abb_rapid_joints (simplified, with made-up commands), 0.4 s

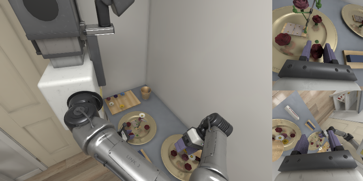R joints 94 58 -103 103 -65 105 -38, 413 -332 409, -58 2 -82, -81 11 58, 60. L joints -28 -6 -44 90 89 57 92, 236 -10 61, 85 24 -47, 27 -96 0, 37. Torso joints 671. Base. Camera 151 -542 975, 17 73 -66, 97 -23 0
T_ROB_R: MoveAbsJ [93.6,58.4,-102.6,102.9,-64.7,104.8,-38.0], v10, fine, tool0;
T_ROB_R: g_MoveTo 60.3;
T_ROB_L: MoveAbsJ [-28.1,-5.8,-43.6,89.9,89.3,57.3,92.1], v10, fine, tool0;
T_ROB_L: g_MoveTo 37.2;
Set_torso [670.7];
Set_base [0.0,0.0,0.0];

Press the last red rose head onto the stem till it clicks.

T_ROB_L: MoveAbsJ [-27.6,-6.0,-43.1,89.8,89.9,56.9,91.5], v10, fine, tool0;
T_ROB_L: g_MoveTo 36.8;
Set_base [0.1,0.1,0.0];
